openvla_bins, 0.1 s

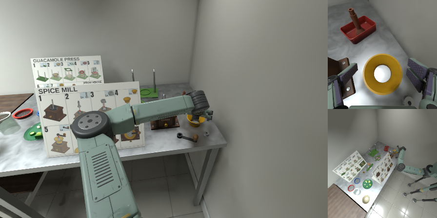R 174 31 769, 19 23 95, 96 17 -23, 116. Base. Head -7 37. Camera 542, 0 -80 -60

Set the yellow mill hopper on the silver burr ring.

129 131 132 128 128 128 246 128 128 128 128 128
